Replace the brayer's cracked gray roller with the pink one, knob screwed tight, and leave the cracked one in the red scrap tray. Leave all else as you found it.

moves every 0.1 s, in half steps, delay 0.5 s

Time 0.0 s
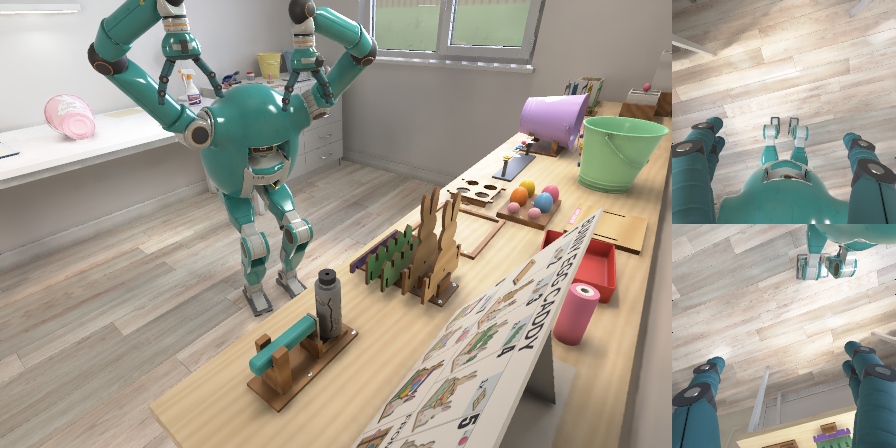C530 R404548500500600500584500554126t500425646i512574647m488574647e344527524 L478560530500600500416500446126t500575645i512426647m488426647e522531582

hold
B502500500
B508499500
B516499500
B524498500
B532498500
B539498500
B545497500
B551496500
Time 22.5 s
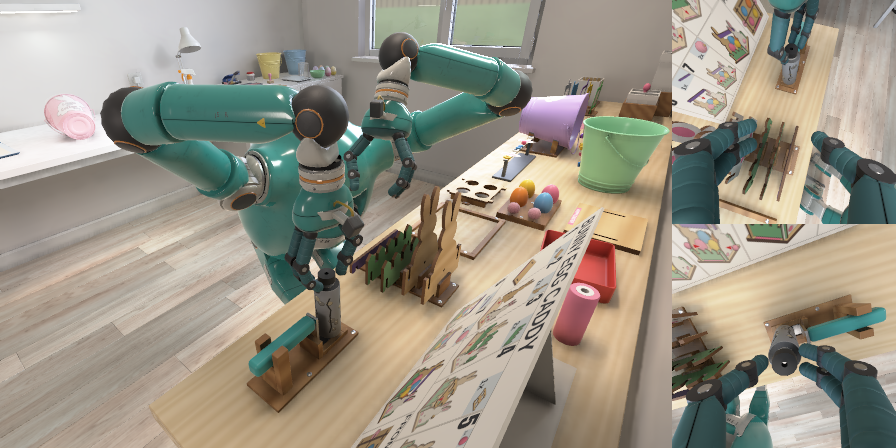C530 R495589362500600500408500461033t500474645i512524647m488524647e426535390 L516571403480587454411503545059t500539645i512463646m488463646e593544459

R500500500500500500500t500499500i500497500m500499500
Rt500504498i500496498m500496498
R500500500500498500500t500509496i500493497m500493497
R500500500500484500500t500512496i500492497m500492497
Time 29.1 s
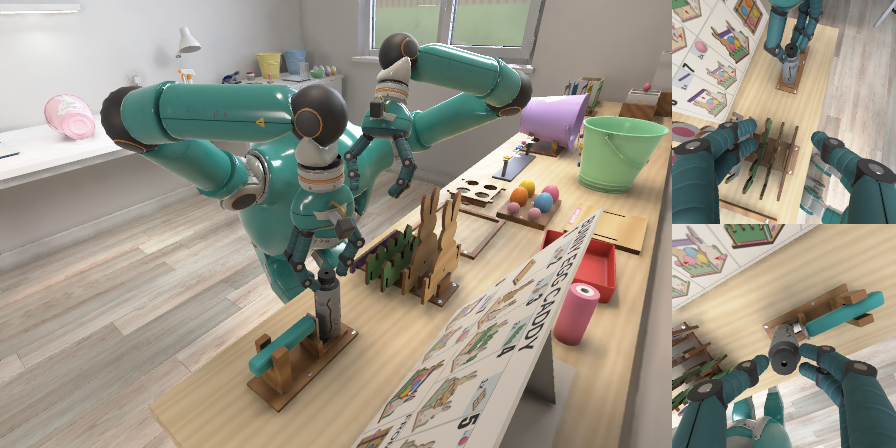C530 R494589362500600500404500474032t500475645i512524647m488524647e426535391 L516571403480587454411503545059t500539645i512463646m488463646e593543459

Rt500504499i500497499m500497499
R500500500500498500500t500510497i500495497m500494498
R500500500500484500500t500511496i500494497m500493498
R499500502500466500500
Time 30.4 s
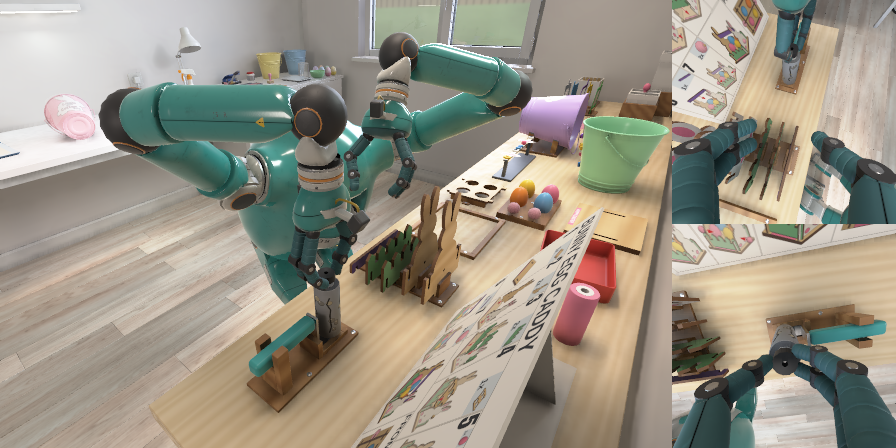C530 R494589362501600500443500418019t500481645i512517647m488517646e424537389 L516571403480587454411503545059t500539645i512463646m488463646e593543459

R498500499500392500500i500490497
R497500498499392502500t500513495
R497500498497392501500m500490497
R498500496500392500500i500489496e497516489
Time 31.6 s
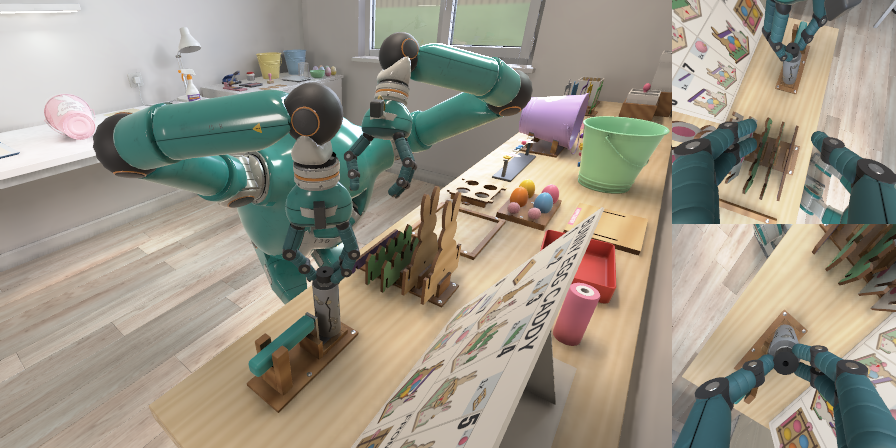C530 R493589362500600500596500527018t500482645i512517647m488517647e423545383 L516571403480587454411503545059t500539645i512463646m488463646e593543459

R500502496500392500500
R502500497500392500500
R502500497497392501500
R501502498497392501500e504510493
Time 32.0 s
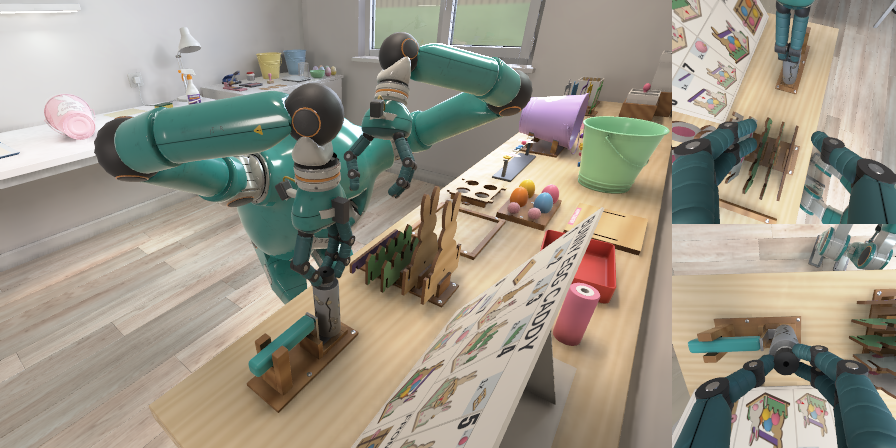C530 R494589361500600500537500593018t500482645i512517647m488518647e424546382 L516571403480587454411503545059t500539645i512463646m488463646e593543459

R501502498500400500500t500509497i500491497m500491497
R500500500500440500500t500503499i500497499m500497499
R500500500499488502500t500499500i500501500m500501500
R500502500500544500500t500498500i500502500m500502500
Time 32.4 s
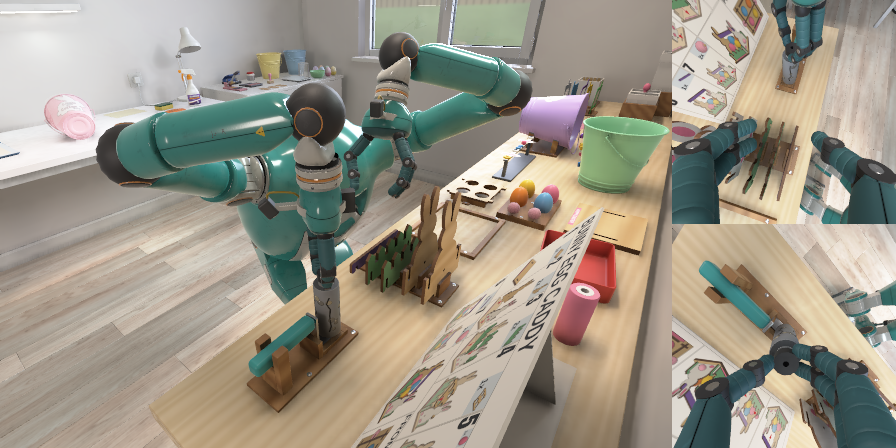C530 R494589361500600500466500594018t500482645i512517647m488518647e424548381 L516571403480587454411503545059t500539645i512463646m488463646e593543459

R500502500500588500500t500497500i500504500m500504500
R498500499500606500500t500496500i500505500m500504500
R500500500500610500500t500496500i500505500m500504500e499496502
R499500502500610500500
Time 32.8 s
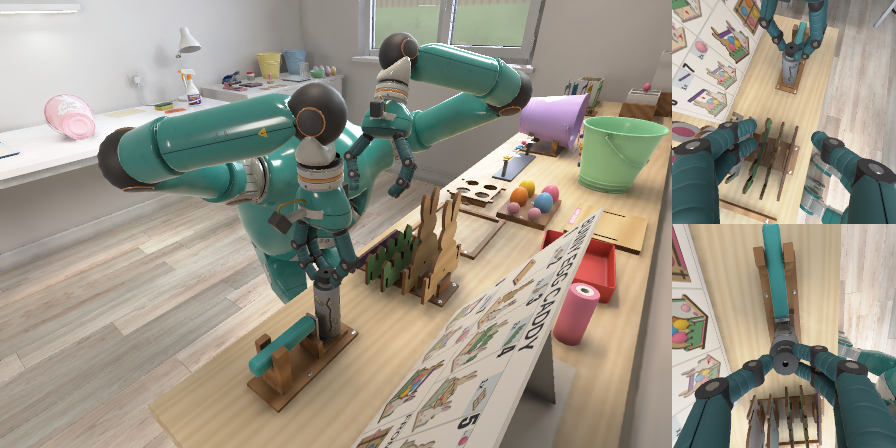C530 R494588361500600500429500570020t500481645i512518647m488518647e425549380 L516571403480587454411503545059t500539645i512463646m488463646e593543459

R499500502500610500500
R499498502501610498500
R499500502503610499500m500500499
R500500500502610501500e501496503
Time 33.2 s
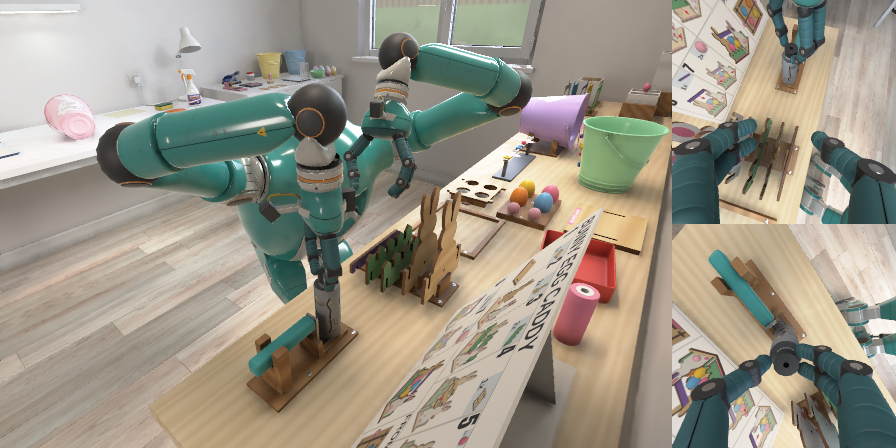C530 R494589361500600500505500600030t500476646i512523647m488524647e424547381 L516571403480587454411503545059t500539645i512463646m488463646e593543459

R500500500500610500500
R499500502500612500500
R499500502500610500500
R502500501500610500500
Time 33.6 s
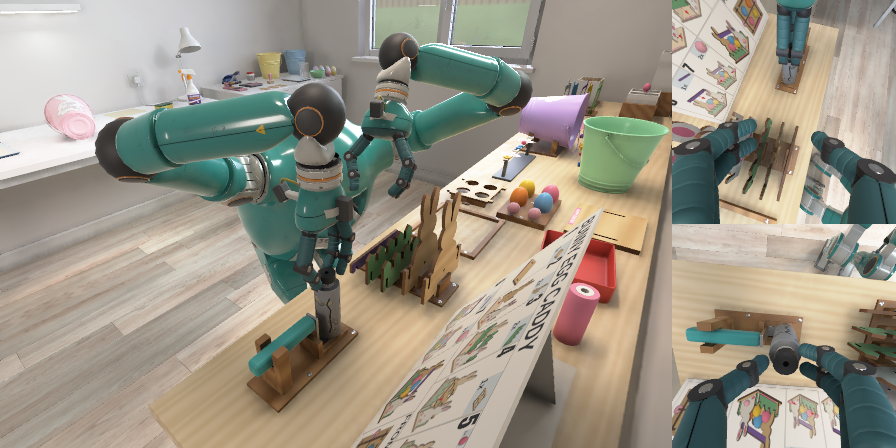C530 R494589362500600500570499571032t500475646i512524647m488524647e424545383 L516571403480587454411503545059t500539645i512463646m488463646e593543459

R502500501501610498500e500494504
R499500502503610499500
R499500502502610501500
R502500501500610500500
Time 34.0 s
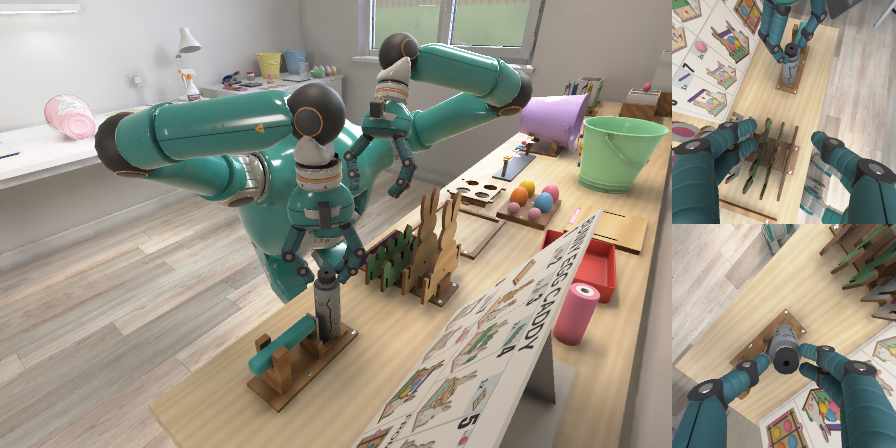C530 R494589362500600500600500496032t500475646i512524647m488524646e424543384 L516571403480587454411503545059t500539645i512463646m488463646e593543459

R503500499500610500500
R500500500500610500500e501494505
R502500501500610500500
R500500500500610500500
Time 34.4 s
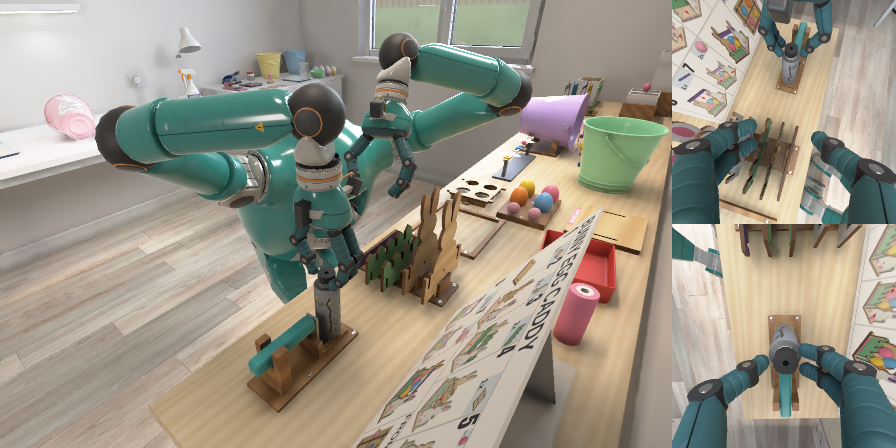C530 R494589362500600500564501423032t500475646i512524647m488524646e424541385 L516571403480587454411503545059t500539645i512463646m488463646e593543459

R503498499500610500500
R501500498501610498500
R501500498501610498500
R500500500500610500500e505490507
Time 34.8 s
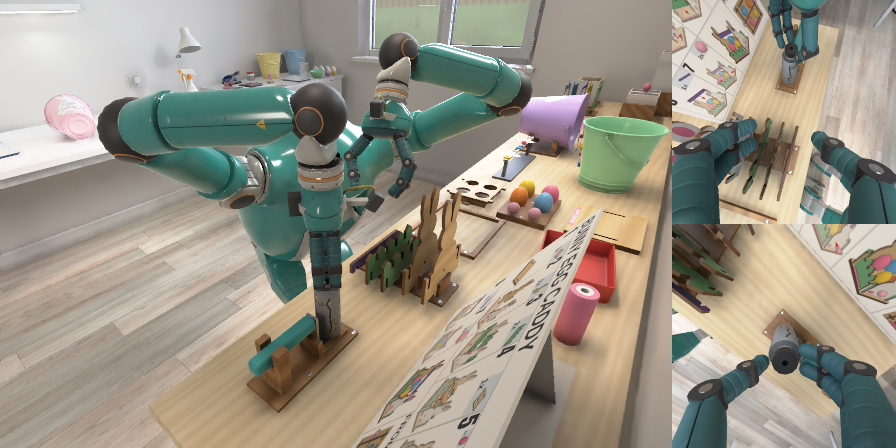C530 R494589362500600500487500401032t500475646i512524647m488524646e424539387 L516571403480587454411503545059t500539645i512463646m488463646e593544459

R500500500502602501500t500504500i500495500m500497501
R501500498500564500500t500505500i500494500m500496501
R501500498500524500500t500505500i500494500m500495500
R500500500500506500500t500505500i500494500m500494500
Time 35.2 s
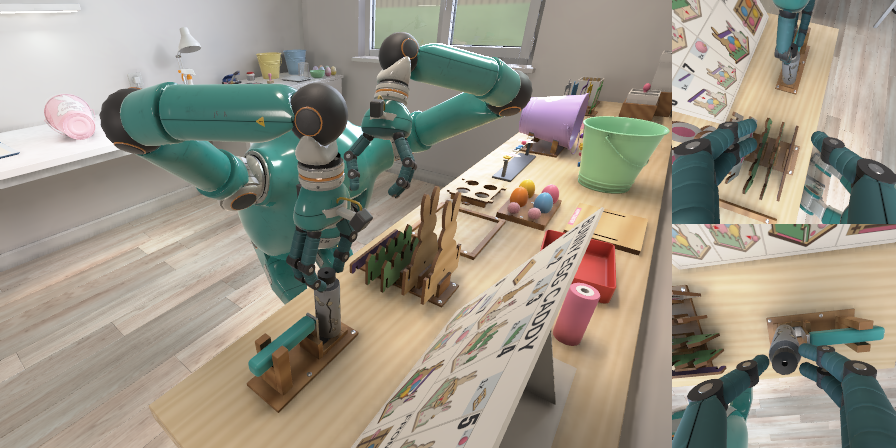C530 R494589362500600500418500443032t500475646i512524647m488524646e425536390 L516571403480587454411503545059t500539645i512463646m488463646e593544459

Rt500501500i500494500m500494500
Ri500499500m500498500
Rt500506498i500496498m500496498
R500502500500496500500t500512496i500493497m500494497
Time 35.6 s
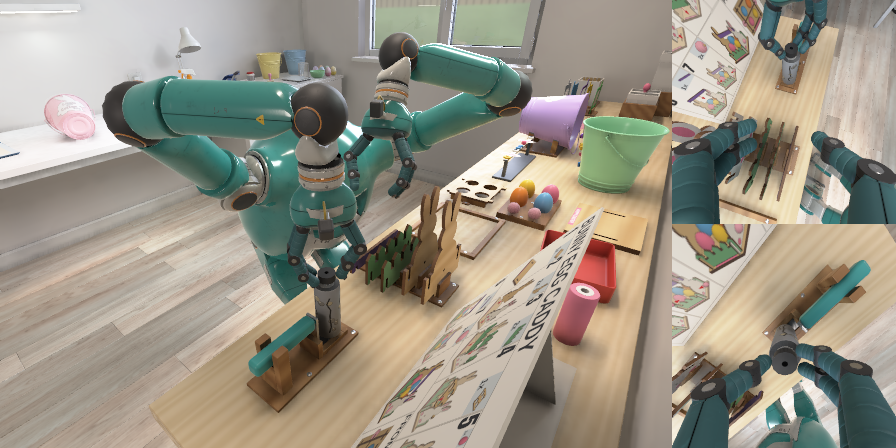C530 R495589362500600500401500490023t500479646i512519647m488520647e426534391 L516571403480587454411503545059t500539645i512463646m488463646e593544459

R499502502500484500500t500515494i500489496m500491496
R499500502500466500500m500491497
R499500502500434500500m500490497
R499500502500406500500t500509497i500492497m500493498
R499500502500394500500
